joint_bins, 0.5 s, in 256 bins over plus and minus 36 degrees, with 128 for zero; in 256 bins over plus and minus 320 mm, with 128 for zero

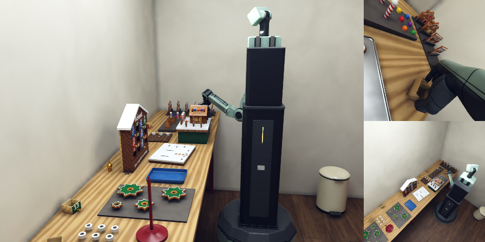R joints -57 15 101 -31 -89 14, 465 401 888, 15 -30 -94, 87 49 -1, 34, tips 20 21 149, 20 92 150, 8 54 76, -13 52 68. Torso joints 665. Base. Camera -2170 210 1611, 95 15 -28, 15 -99 -2

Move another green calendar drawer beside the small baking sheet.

128 128 128 128 128 128 117 128 114 130 127 144 129 128 127 131 128 127 130 128 128 128 128
